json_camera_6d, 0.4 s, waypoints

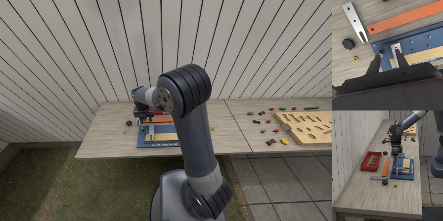R -126 71 707, 1 67 75, 100 -3 2, 44. Base. Camera 673, 0 -67 -75
{"arm": {"position": [-0.126, 0.071, 0.707], "rotation": [-0.038, -0.744, 0.667, 0.999, -0.032, 0.021], "gripper": 0.044}, "base": [0.000, 0.000, 0.000]}

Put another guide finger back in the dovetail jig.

{"arm": {"position": [-0.202, 0.028, 0.807], "rotation": [-0.038, -0.748, 0.663, 0.999, -0.029, 0.024], "gripper": 0.044}, "base": [0.000, 0.000, 0.000]}
